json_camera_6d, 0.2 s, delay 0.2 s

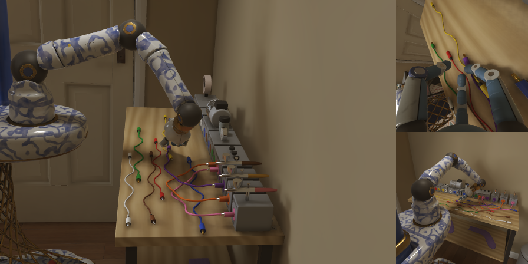R -97 31 1640, -28 33 90, 14 94 -30, 24, tips 0 -32 147, 12 7 147, -12 6 146. Base. Camera 660, 6 -93 -35
{"arm": {"position": [-0.097, 0.031, 1.640], "rotation": [0.949, -0.037, 0.313, 0.136, 0.944, -0.302], "gripper": 0.024, "thumb": [0.000, -0.032, 0.147], "index": [0.012, 0.007, 0.147], "middle": [-0.012, 0.006, 0.146]}, "base": [0.000, 0.000, 0.000]}

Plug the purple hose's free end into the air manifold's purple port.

{"arm": {"position": [-0.100, 0.057, 1.654], "rotation": [0.917, -0.066, 0.394, 0.189, 0.940, -0.283], "gripper": 0.024, "thumb": [0.000, -0.032, 0.147], "index": [0.012, 0.007, 0.147], "middle": [-0.012, 0.007, 0.146]}, "base": [0.000, 0.000, 0.000]}
